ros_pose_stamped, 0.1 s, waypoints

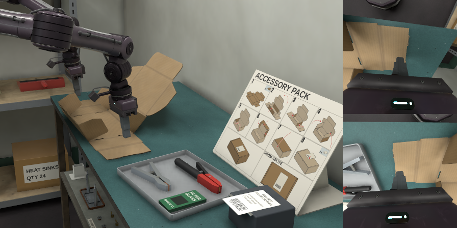R 519 -224 72, 10 -5 -99, -23 97 -7, 0. L 415 314 47, 12 -2 -99, -16 99 -3, 0. Base. Camera 268 -1602 660, 26 90 -35, 96 -27 1
right_pose: {position: {x: 0.5192, y: -0.2236, z: 0.0717}, orientation: {x: -0.118, y: 0.991, z: -0.030, w: 0.046}}
right_gripper: {position: 0.0000}
left_pose: {position: {x: 0.4154, y: 0.3142, z: 0.0469}, orientation: {x: -0.079, y: 0.995, z: -0.012, w: 0.058}}
left_gripper: {position: 0.0000}
base: {forward: 0.0000, left: 0.0000, turn_left: 0.000}

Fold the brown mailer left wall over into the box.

right_pose: {position: {x: 0.5257, y: -0.2584, z: 0.0299}, orientation: {x: -0.099, y: 0.993, z: -0.045, w: 0.042}}
left_pose: {position: {x: 0.4097, y: 0.3446, z: 0.0286}, orientation: {x: -0.091, y: 0.994, z: 0.052, w: 0.034}}
left_gripper: {position: 0.0012}
base: {forward: 0.0003, left: 0.0005, turn_left: 0.000}
